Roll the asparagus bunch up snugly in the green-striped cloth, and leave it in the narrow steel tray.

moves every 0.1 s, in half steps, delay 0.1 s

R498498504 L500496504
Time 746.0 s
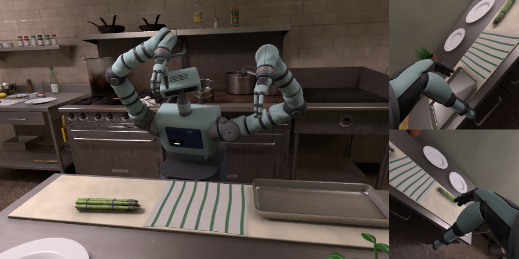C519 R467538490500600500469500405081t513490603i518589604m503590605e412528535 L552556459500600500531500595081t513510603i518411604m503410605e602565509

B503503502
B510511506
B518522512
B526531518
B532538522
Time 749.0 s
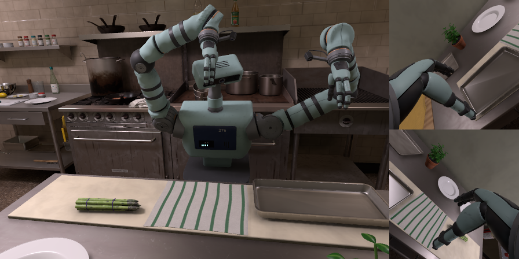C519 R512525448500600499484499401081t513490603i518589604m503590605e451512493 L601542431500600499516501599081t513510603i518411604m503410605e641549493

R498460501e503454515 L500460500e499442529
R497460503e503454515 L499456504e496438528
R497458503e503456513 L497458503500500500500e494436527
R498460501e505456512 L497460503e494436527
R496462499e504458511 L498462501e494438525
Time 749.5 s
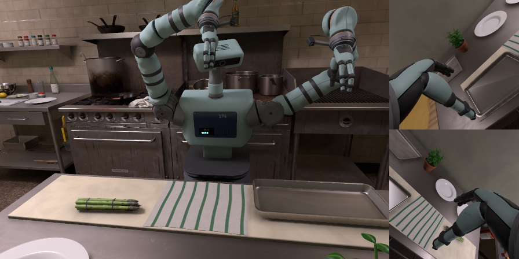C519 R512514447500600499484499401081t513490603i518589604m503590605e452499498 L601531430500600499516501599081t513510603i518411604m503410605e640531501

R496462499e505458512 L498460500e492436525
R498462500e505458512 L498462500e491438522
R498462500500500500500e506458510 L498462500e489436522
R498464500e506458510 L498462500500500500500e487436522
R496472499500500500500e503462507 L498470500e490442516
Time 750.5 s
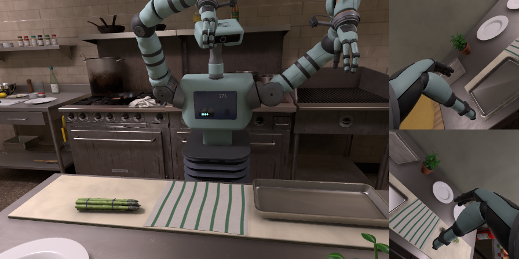C519 R511500445500600500484500401081t513490603i518589604m503590605e453481503 L600518428500600500516500599081t513510603i518411604m503410605e636503511

R498494508500500500500
E494503
E473516
E444534
E420548
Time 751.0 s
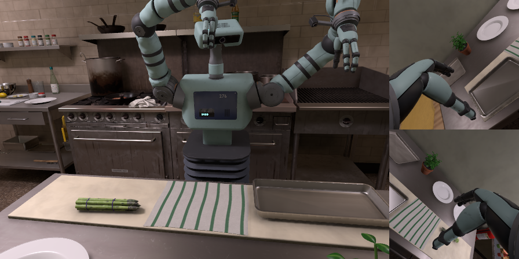C519 R511500446500600500484500401081t513490603i518589604m503590605e453480503 L600518429500600500516500599081t513510603i518411604m503410605e636504511

E416550
E434539
hold
hold
hold
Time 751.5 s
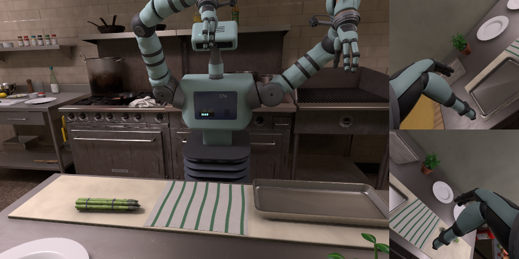C519 R511500445500600500484500401081t513490603i518589604m503590605e453480503 L600518428500600500516500599081t513510603i518411604m503410605e636503511

hold
hold
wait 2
L501498504
L509512502502504500500
L524534497504512501500e523530491
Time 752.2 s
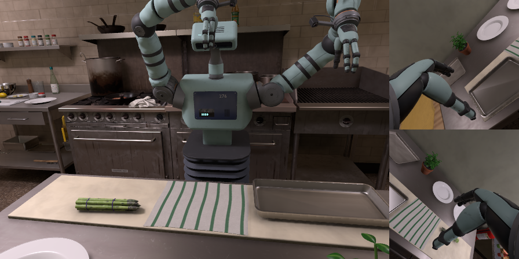C519 R511500445500600500484500401081t513490603i518589604m503590605e453480503 L601518428500600500516500599081t513510603i518411604m503410605e636504511

L535562489505520503500e538552484
L534594485507530505500e546576473
L517622482511544504500e545596459
L484642483509556504500e536610444
L446654486507568507500e521620433
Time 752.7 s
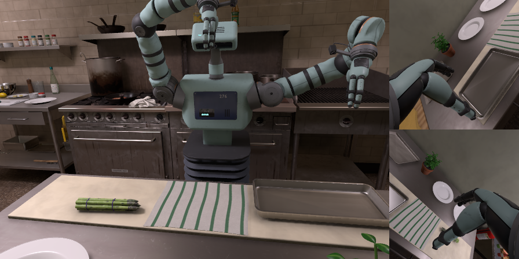C519 R512500445500600500484500401081t513490603i518589604m503590605e453481503 L608544424497600508546494589081t513510603i518411604m503410605e647522505

L401652493503580506500e500622418
L364640504497586507500e475620405
L343618520494588509500e458608408
L340594535490584510500e442590413
L352568545485576509500e436570425
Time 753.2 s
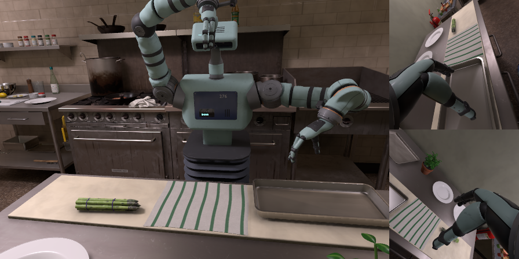C519 R511500445500600500484500401081t513490603i518589604m503590605e453480503 L575584424498600509596499529081t513510603i518411604m503410605e645554482

L377546548485564509500e442554442
L412528542489548508500e453534458
L448514528495528505500e471518475
L480502512498510502500
hold
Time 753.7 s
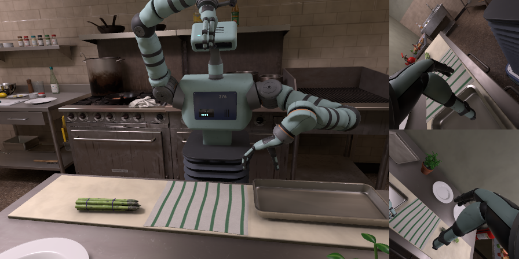C519 R511500445500600500484500401081t513490603i518589604m503590605e453480503 L549594433495600501598505483081t513510603i518411604m503410605e631566467

L500496502
hold
hold
hold
L498494502
L499494504
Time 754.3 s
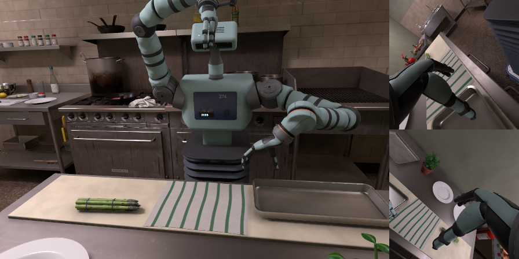C519 R511500445500600500484500401081t513490603i518589604m503590605e453480503 L549594433495600501598505483081t513510603i518411604m503410605e631566467

hold
hold
L498496502
R500500502502500498500
R506508499504498491500
R513518495506498480500e489510484
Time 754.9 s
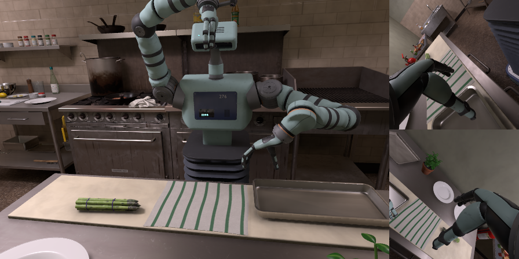C519 R512500445501600501484501401081t513490603i518589604m503590605e453481503 L549594433495600501598505483081t513510603i518411604m503410605e631566467

R523526493513498471500e486516478
R533532492519500460500e481526467
R543534492525502448500e474534460
R550532494532506435500e467542456
R555524497542512423500e462552452
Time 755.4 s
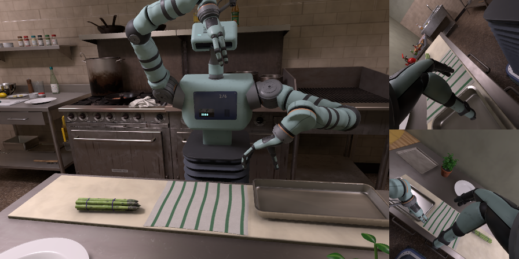C519 R523509443537591519489525404081t513490603i518589604m503590605e449486496 L549593433495600501598505483081t513510603i518411604m503410605e631566467

R554508496552518412500e457562449
R547488491565526404500e454572450
R533468479580536397500e448580455
R506452458597544391500e445592458
R473444434613548388500e442600464
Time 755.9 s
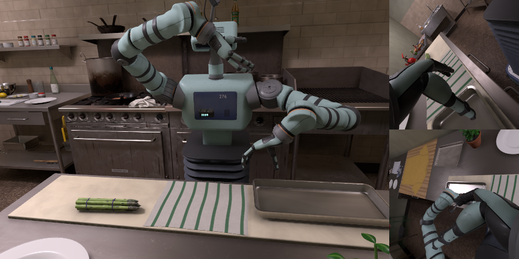C519 R537506441591522536509574433081t513490603i518589604m503590605e438503483 L549594433495600501598505483081t513510603i518411604m503410605e631566467

R434452403624550386500e444604472
R395478378637548386500e444608483
R359518361644546384500
R336568359649546385500
R320618372650546383500
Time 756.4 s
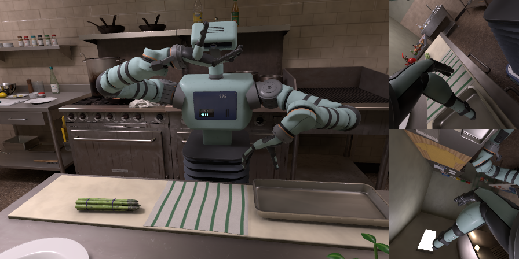C519 R516496408557434451580558514081t513490603i518589604m503590605e422530477 L549594433495600501598505483081t513510603i518411604m503410605e631566467

R317656397645548386500
R330666433629552397500
R348662471613558409500e466554533
R364658502602560417500
R379650528591560425500
